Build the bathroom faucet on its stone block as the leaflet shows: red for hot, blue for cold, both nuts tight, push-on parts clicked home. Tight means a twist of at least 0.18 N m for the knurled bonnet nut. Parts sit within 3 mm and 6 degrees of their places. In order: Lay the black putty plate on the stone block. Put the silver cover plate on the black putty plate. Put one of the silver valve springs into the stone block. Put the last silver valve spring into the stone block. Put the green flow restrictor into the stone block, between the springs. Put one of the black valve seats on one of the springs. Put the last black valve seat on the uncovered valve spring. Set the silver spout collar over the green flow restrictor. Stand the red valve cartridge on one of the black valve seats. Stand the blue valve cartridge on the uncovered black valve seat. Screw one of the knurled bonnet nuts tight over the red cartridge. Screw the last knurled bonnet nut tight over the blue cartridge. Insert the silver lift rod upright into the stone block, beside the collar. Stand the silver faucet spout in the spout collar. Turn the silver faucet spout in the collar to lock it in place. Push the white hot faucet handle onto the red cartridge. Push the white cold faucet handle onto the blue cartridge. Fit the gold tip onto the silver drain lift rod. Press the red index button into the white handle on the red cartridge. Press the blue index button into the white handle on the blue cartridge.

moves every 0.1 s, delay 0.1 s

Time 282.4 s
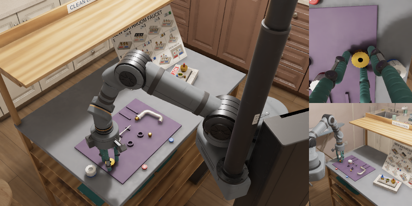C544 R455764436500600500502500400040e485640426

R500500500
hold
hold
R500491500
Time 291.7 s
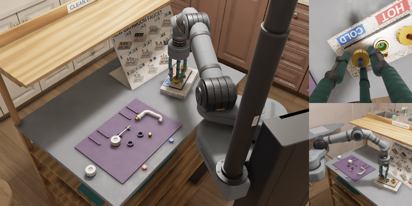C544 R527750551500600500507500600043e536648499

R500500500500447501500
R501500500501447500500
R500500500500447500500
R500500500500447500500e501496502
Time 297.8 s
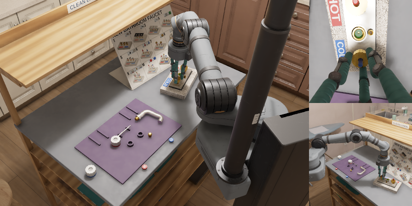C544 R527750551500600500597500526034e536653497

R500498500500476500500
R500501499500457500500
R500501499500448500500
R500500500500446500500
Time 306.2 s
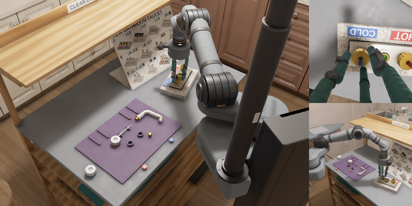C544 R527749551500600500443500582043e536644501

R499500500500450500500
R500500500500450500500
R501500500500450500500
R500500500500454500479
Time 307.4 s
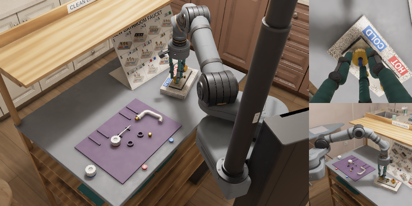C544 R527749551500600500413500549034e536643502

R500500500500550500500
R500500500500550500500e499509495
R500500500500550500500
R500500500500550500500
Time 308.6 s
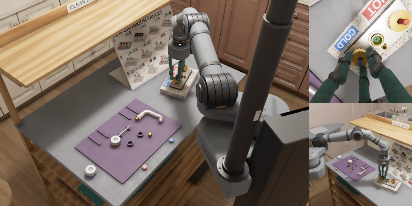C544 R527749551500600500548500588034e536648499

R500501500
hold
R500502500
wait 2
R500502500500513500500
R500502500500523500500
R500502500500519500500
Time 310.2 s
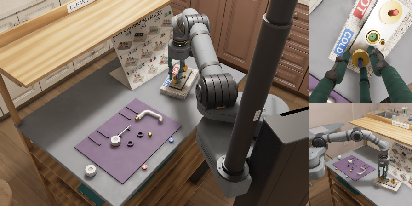C544 R527750551500600500566500575043e536649498

R500482500
R497469497499496503500
R492459492498492506500
R482459478496487509500
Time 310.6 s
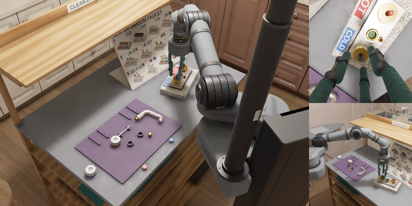C544 R526740550497600500563502578043e537640496

R469466464495484512472
R460477454494482514500
R457487450494481514500e493488479
R457496450494481514500e491497482
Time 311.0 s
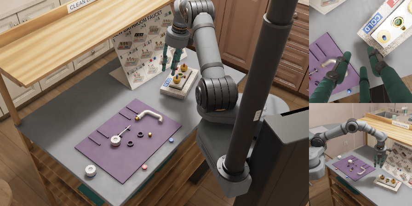C544 R515727537483598492545515588038e536631489

R457502449494482514500
R458508449494482514500
R458512450494481514500
R459517452495481514500
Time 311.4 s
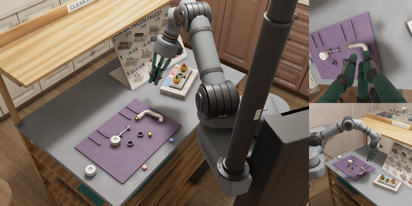C544 R496728515468592477514528595015e532630482

R460522453495482514500
R463529455494482514500
R467535459494482514500
R475539470495484513500e486545508
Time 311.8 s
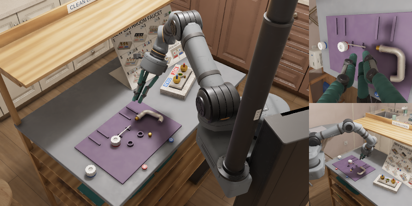C544 R477739492458580457477536590015e522643482

R483538480497487511500
R491531488498490508500
R497522495498494505500
R500512500
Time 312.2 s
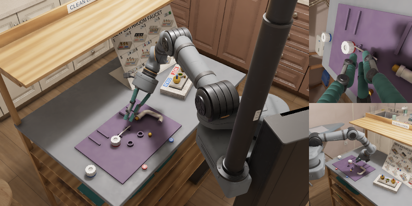C544 R471752484457572446457536583015e519657486

R500504500500500501500
hold
hold
R499504497
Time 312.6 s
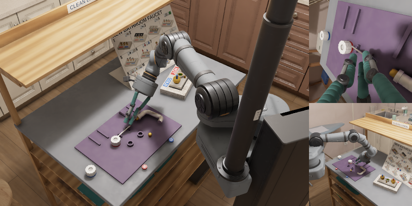C544 R471755483456570444454536581015e519660487

R497509493
R494513489
R493515489
R494512490
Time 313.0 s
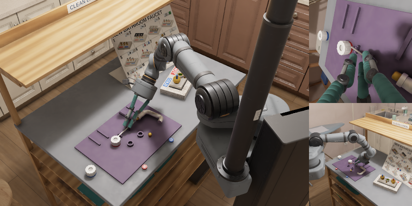C544 R470759481456570444454536581015e518663486

R495508494501499500485
R497504497
R499502499500500500500
hold
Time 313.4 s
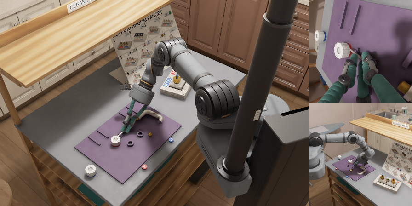C544 R467763478457571444453535581008e516665484

hold
hold
hold
Re497494508
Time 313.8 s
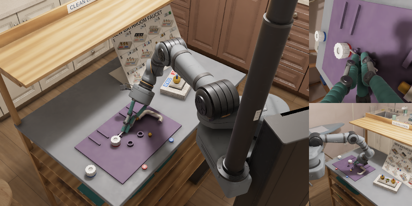C544 R467763478456571444454536581006e516665485

Re495488513
hold
hold
hold
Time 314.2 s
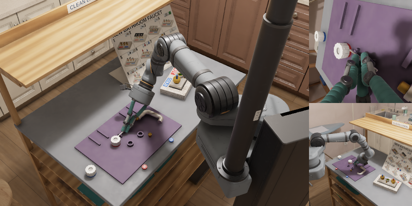C544 R467763478456571444454536581006e515662488

hold
hold
hold
hold
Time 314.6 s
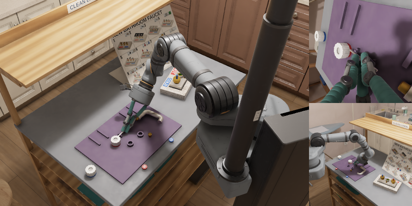C544 R467763478456571444454535581006e515663488

R499500500
hold
hold
hold
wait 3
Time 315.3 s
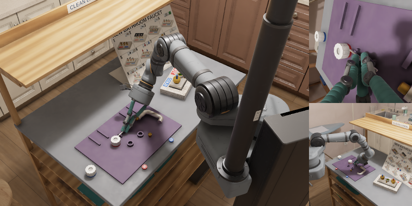C544 R467763478456571444454535581006e515663488

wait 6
Re498469567
Re513475564
Re525485551
Re539491534
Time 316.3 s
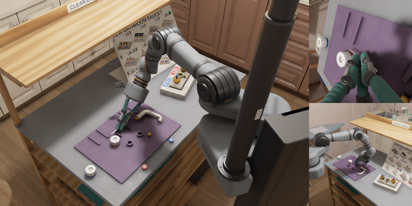C544 R460762480456570443452535580006e510660495

Re549489517
R537499478e552494504
R535492477e549489495
R531484477501501498500e543481488
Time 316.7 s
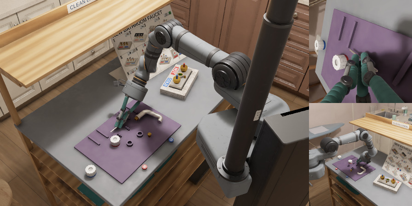C544 R461762483456570444453535581006e513659504

R525466482505499496500
R520450492512496494500
R520448510517494492500
R523454526519493490500
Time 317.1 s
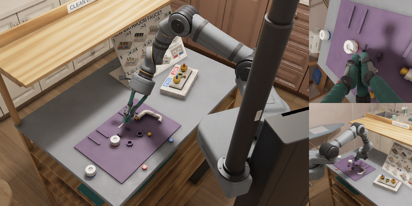C544 R471744481463582456453524585006e526635496

R531461538521493489500
R539468544522493489500
R542475546523493489500
R543480549523493489500
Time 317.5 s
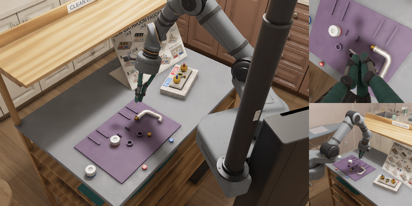C544 R484731497476595478448507585006e533618492

R543486551523493488500
R544490552523493488500
R545494553524494488500
R546496553524494489500e512496499
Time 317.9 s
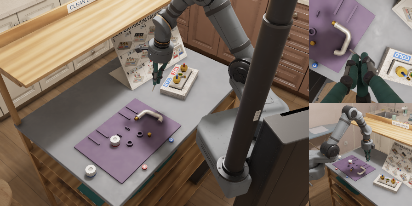C544 R503725518492599508440488579006e540608488

R544500552524493489500e518507502
R543503552523494489500e520516504
R542508552523494490500
R540513551524493491500
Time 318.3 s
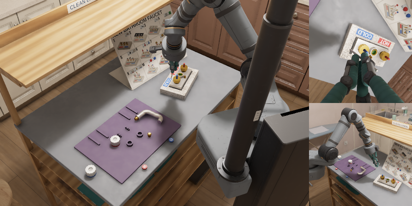C544 R523726540504592540430474567006e547610489

R533519544522494492500
R526524535519495493500
R515523522515495494500
R505519511511496496500
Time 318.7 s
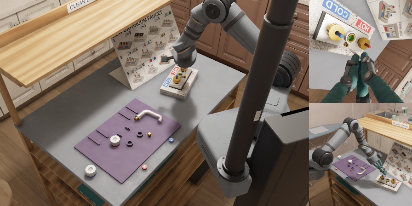C544 R537736557511575566421466551006e552629492

R500511504
hold
Re516513488
hold
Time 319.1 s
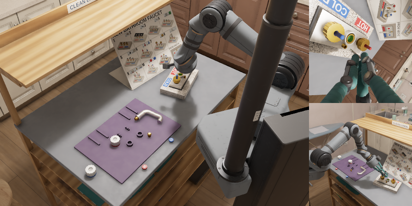C544 R537739558510571570420465548006e551634491

hold
R500504499
R499508499499500500500e501507500
R499509499e501509500
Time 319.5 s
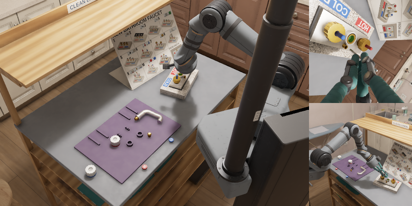C544 R537741557511571569420465548006e551635491

R499508499498500500500e503507500
R500507499e504505500
R501506499499500500500e503505500
R499503500e501503500
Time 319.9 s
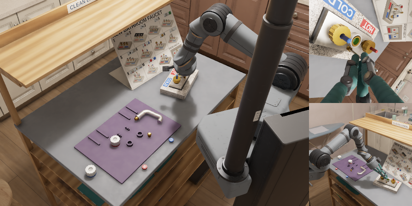C544 R537744557511573568420466549006e552637491

Re500501500
hold
hold
R500505500
R500510500
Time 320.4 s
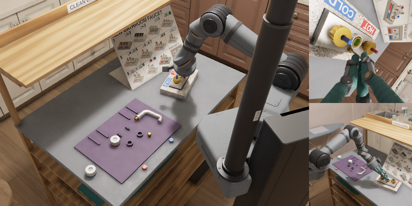C544 R537744557511573568420466549006e552639491

R500512500
R500510500
hold
R500501500
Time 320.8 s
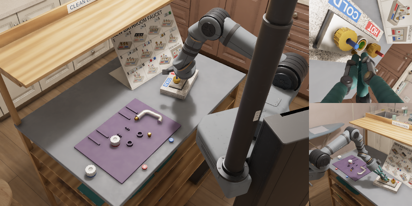C544 R537749557511573568420466549006e551643492

hold
hold
R500500500500500500511
hold
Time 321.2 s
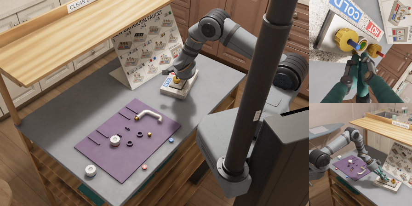C544 R537749557511573568420466549006e551643492

hold
hold
R499496497
R498490491
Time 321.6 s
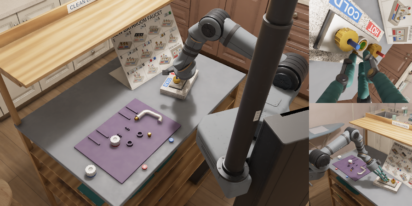C544 R537749557511573568420466549017e551642491

R497483484498497497500e512488480
R497477479496492493500
R495476476493483486500
R490482479490473478500
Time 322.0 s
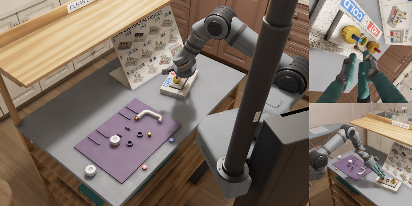C544 R536741549510574566414474543017e554637486

R487489481487466474523
R486492480486464474500
R486494479487463475500
R485496478487462477500
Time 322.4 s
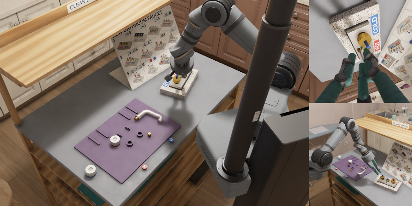C544 R530735539507583555402517488028e549622485

R483498478487461478500
R483499479487460479500
R483500479488459480500
R483501479488459482500
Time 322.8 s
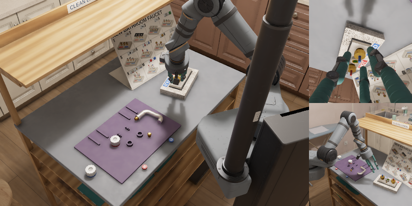C544 R522735530505590542435535432040e542615486

R484502479488458484500
R484503479488457486500
R484503480489458488500
R485503482491461489500
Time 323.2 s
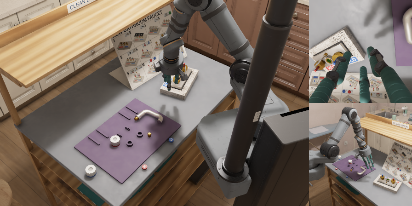C544 R515736521502596528496529404040e534611486

R486504483492463491500
R488505485492467493500
R490505487493470495500
R490505487493470495500
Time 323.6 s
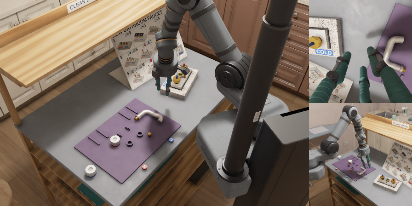C544 R510737514501598518546516412040e527610486

R488506486493467496500
R487508485493463497500
R487510485492460498500
R488513484492458499500e501514509
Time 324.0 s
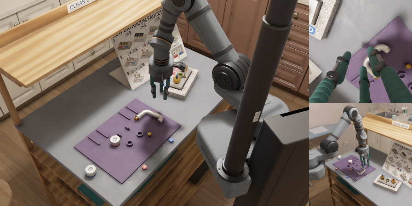C544 R504741508499600508585505447040e524613487

R489517487492459500500
R494521491493464501500
R496523495495475501500
R498522498498488501500
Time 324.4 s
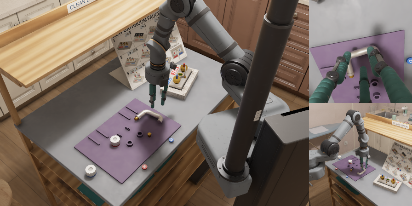C544 R501748504498600498600502491040e523620491

R500516499
R501507500
hold
hold
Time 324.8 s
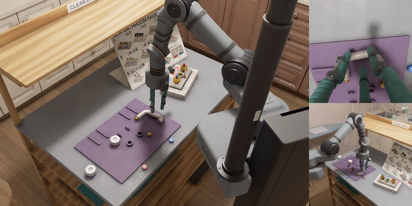C544 R501754504498600497600502497040e521625493

hold
R499506500
R498513500
R497518500
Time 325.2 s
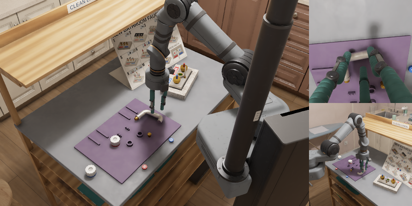C544 R501755504498600497600502497040e521626493

R497520500
R498517499
R500511500500500500479
R500506500
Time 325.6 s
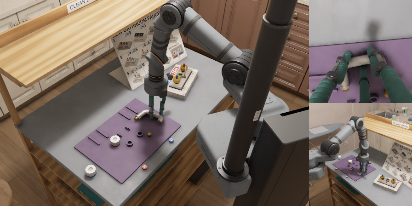C544 R500763504498600497600502497040e518633495

hold
hold
hold
hold
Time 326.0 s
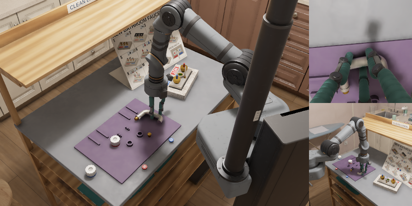C544 R500764504498600497600502497032e517634495

R500492500
R500484500501500500500
R501475501504501496500
R502470501507501492500
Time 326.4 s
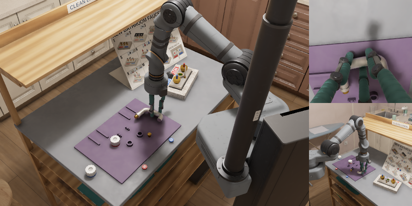C544 R500758504499600499600501497031e518628493

R503466503510501489500
R508457509515502483500
R514447517519504479500
R518444526523504477500
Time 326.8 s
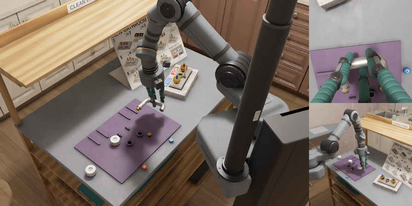C544 R504740508521596518598480491031e514618480

R523448532524504475500
R528455539524504475500
R533462544524504475500
R537472549524504475500
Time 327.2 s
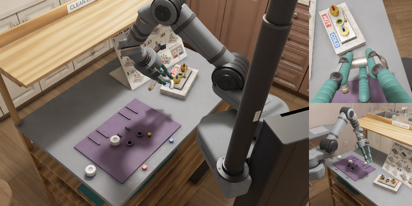C544 R516720523554572544584453475031e508620476

R538482550524503475500
R538496550524503475500
R536508548524503475500
R529520539521503478500
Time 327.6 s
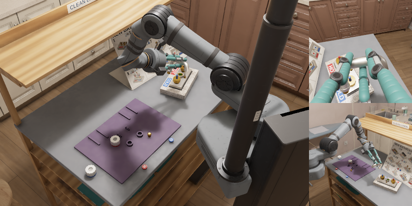C544 R532717544576530558562439451031e501644487

R519527527517502482500
R510525513513500486500
R505519504508499491500
R502510500504499496500
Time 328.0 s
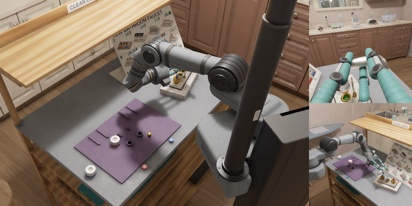C544 R537726552581503559548438438031e501670492

R502504500
hold
R500500500
R500500500
R499504501
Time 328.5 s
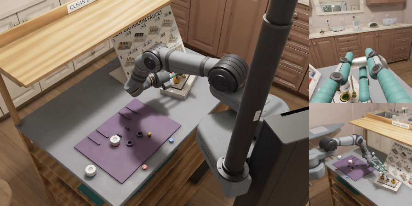C544 R537728552581501559547438437031e502677491

R499509501
R499510501
R499508501
R499506501500499500500
